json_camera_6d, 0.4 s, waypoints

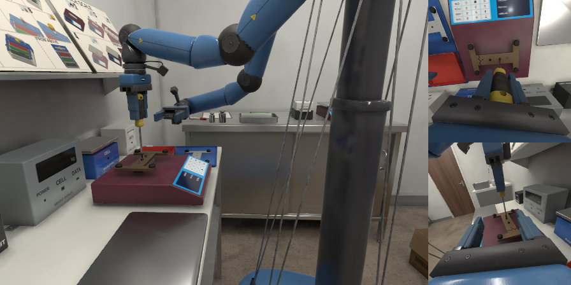R -177 -93 984, -24 30 -92, -97 -5 24, 70. L -232 -85 817, 1 97 25, -33 24 -91, 32. Base. Camera 363, -1 -97 -25
{"right": {"position": [-0.177, -0.093, 0.984], "rotation": [-0.028, -0.952, -0.305, -0.970, -0.048, 0.238], "gripper": 0.070}, "left": {"position": [-0.232, -0.085, 0.817], "rotation": [0.943, 0.071, -0.326, -0.333, 0.239, -0.912], "gripper": 0.032}, "base": [0.000, 0.000, 0.000]}

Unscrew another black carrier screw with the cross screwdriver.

{"right": {"position": [-0.177, -0.093, 0.983], "rotation": [-0.028, -0.952, -0.305, -0.970, -0.048, 0.238], "gripper": 0.070}, "left": {"position": [-0.233, -0.085, 0.815], "rotation": [0.262, 0.236, -0.936, -0.965, 0.079, -0.250], "gripper": 0.000}, "base": [0.000, 0.000, 0.000]}
